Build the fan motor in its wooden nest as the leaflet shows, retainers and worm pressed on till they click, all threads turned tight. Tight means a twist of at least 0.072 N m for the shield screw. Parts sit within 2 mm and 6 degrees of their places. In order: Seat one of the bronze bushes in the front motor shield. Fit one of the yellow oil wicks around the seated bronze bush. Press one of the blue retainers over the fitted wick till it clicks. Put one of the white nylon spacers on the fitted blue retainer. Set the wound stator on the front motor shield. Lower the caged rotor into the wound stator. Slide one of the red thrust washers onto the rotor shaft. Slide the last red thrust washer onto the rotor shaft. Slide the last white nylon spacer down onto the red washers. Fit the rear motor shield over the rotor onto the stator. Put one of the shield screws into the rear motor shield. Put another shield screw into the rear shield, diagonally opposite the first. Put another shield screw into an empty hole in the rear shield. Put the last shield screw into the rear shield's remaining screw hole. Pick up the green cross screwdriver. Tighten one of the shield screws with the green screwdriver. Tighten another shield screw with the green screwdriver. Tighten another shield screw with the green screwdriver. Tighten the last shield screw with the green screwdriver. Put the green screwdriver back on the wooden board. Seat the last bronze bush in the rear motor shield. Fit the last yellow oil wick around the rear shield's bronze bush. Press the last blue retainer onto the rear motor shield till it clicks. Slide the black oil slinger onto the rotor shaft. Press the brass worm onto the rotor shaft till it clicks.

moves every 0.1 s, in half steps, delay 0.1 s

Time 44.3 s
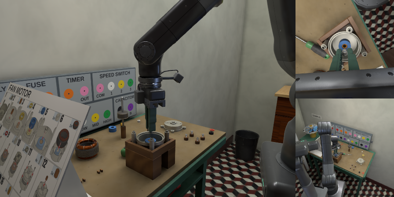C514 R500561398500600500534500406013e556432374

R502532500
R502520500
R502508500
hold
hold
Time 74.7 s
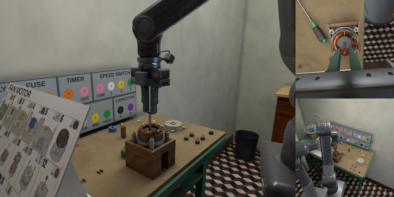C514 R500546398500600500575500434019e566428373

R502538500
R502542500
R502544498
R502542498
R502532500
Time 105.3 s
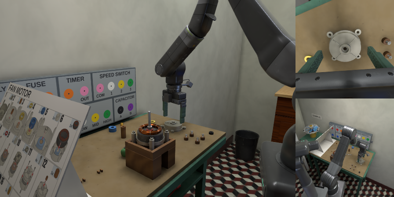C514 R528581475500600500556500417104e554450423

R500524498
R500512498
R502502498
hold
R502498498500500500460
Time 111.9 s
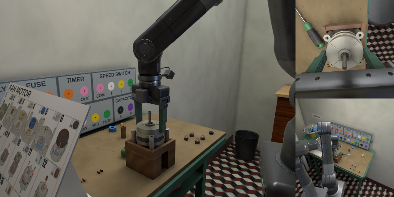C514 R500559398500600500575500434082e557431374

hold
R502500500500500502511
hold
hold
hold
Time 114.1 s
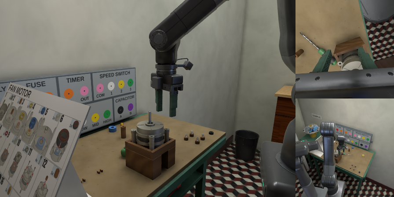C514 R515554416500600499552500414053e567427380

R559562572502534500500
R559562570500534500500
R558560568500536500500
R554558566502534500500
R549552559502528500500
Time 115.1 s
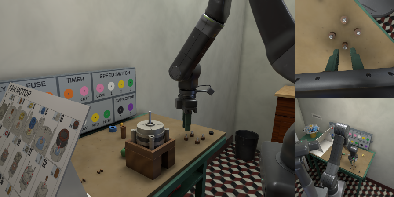C514 R537579444500600500507500400026e558438406

R500498498500500500500
hold
hold
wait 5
R499512496
R497526496
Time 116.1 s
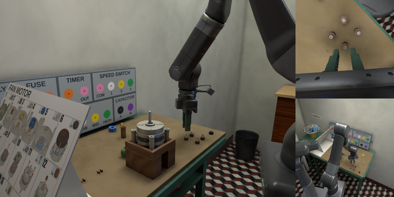C514 R537579444500600500507500400026e558438406

R498532498
R500526498
R500514498
hold
hold
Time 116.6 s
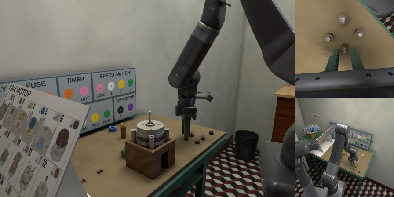C514 R536585444500600500507500400026e553442409

R502500498500502500474
hold
R502498498500500500500
hold
hold
hold
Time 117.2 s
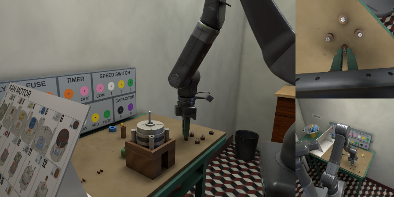C514 R536585444500600500506500400008e553442409

hold
hold
R500482498
R500460498
R497438496
R490426487
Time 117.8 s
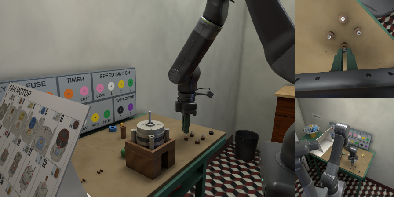C514 R536580443500600500506500400008e556440407

R470428470
R450436451
R437442439
R432444434
R430444432
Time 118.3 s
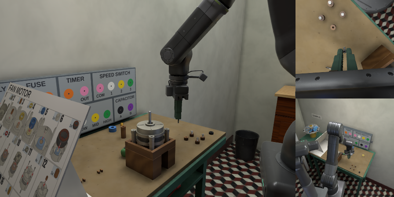C514 R525562432500600500506500400008e563431393

R430444432
R430442432
R430444432
R428448432
R428454432
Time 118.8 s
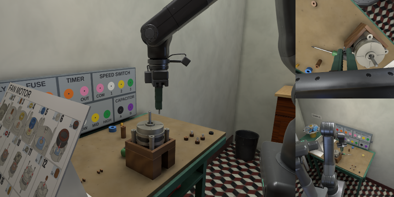C514 R505547414500600500506500400008e566428380

R428470432
R430488434
R444518448
R464540465
R482546481
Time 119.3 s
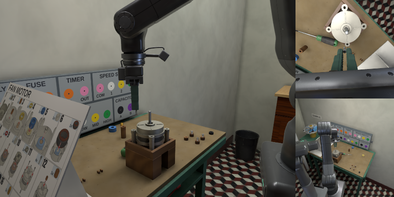C514 R488545398501600500506500400008e559430374

R495536493
R502520500
R504506501
hold
hold
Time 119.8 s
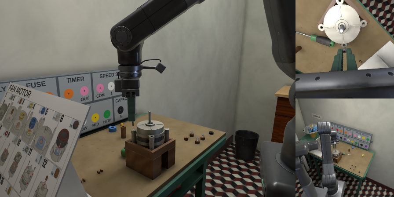C514 R486552397500600500506500400008e553433374

hold
hold
hold
R504498503
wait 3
R502506500
R502514500
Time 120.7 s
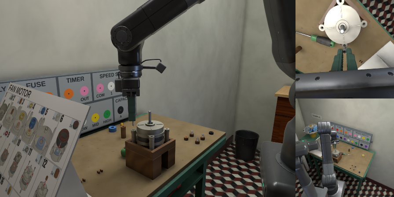C514 R486552397500600500506500400008e553433374

R502518500
R502514500
R502512500
R502510498
hold
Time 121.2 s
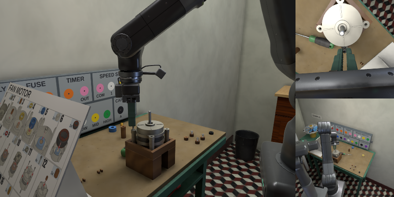C514 R486556397500600500506500400008e551435374

hold
R504502499500500500500
R506502499
R506502501
R502500502
R500498502
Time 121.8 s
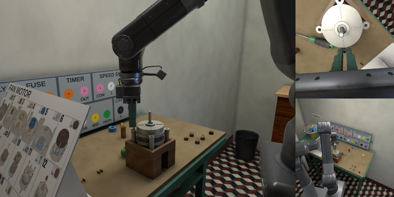C514 R487556397500600500506500400008e551435374

hold
R500498500
R498498500
R500498498
hold
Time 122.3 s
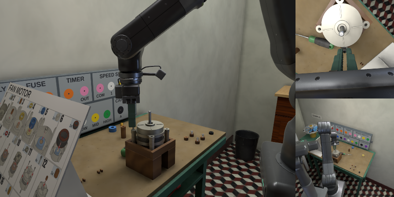C514 R486556397500600500506500400008e550435374

R504498499
hold
R504500501
R502502502
hold
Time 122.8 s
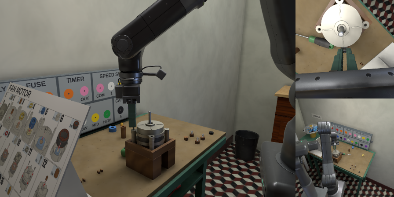C514 R487556397500600500506500400008e550435374

hold
hold
R502506500
R502514500500500500510
hold
R502502500
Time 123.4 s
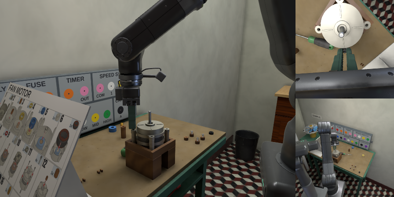C514 R486558397500600500506500400008e549436374

hold
hold
hold
R502482498
R504464501
R508440503
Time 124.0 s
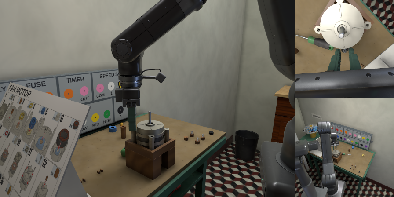C514 R486558397500600500506500400018e549435374

R511426506500500500508
R521432511
R534454521
R550478531
R561492538
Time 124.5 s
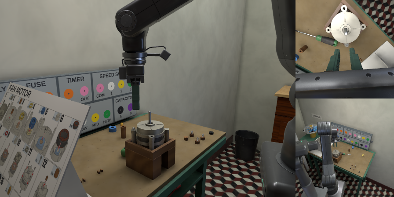C514 R491542400500600500506500400026e561429374

R561498538
R556500534
R549508529
R543520526
R550538531
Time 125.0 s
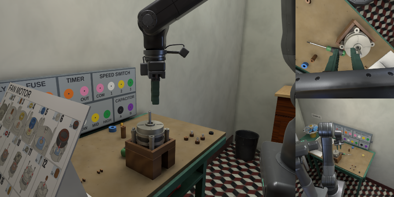C514 R505542409500600500506500400026e570426376

R561552538
R569560543
R571562544
R573562544
R573562546
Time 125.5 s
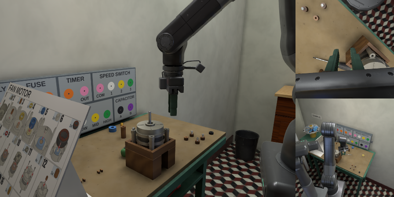C514 R521556419500600500506500400026e569427382

R573564546
R571562544
R567558541
R560552536
R545538526
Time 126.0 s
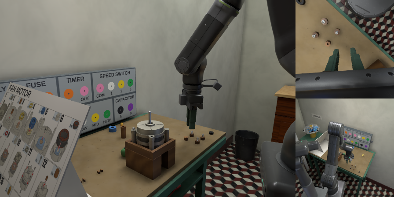C514 R540573431500600500506500400026e563432396

R528524516
R515510508
hold
hold
hold
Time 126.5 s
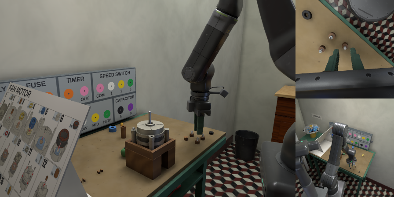C514 R547579436500600500506500400026e562435403

hold
R500500498
R498500498
hold
R500498498
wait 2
R504514499
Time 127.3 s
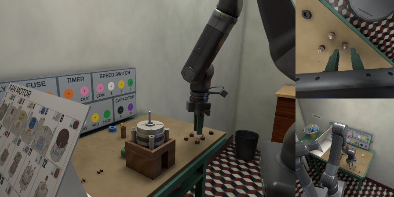C514 R546579435500600500506500400026e561435402

R508526501
R506530501
R504526499
R502516498
hold
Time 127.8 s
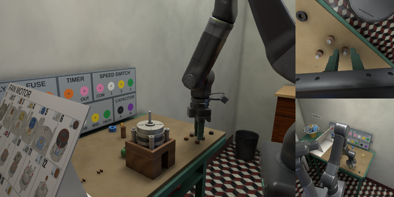C514 R547585435500600500506500400026e557439406

hold
R500498500500500502474
hold
hold
R502500498
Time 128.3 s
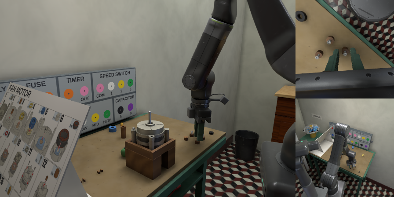C514 R547586436499600500506500400025e557439407

hold
hold
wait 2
R500482498
R500462498
R497440494
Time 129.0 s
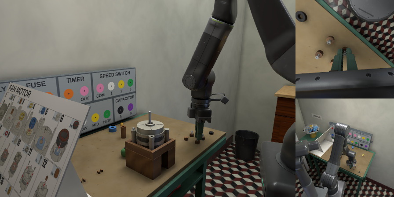C514 R547584436499600500506500400008e558438406

R492430487
R474434468
R456444450
R442450436
R435452429500500500500
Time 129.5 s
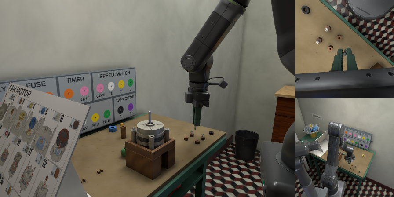C514 R542568429500600500506500400008e568429392

R433454427
R433454425
R433454425
R435454427
R444462438
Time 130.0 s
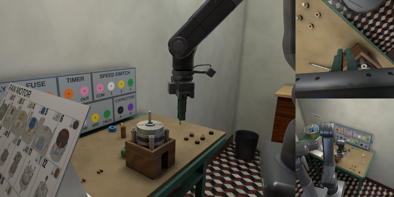C514 R524556410500600501506501400008e573425378

R454474452
R472494470
R486510484
R495512493
hold
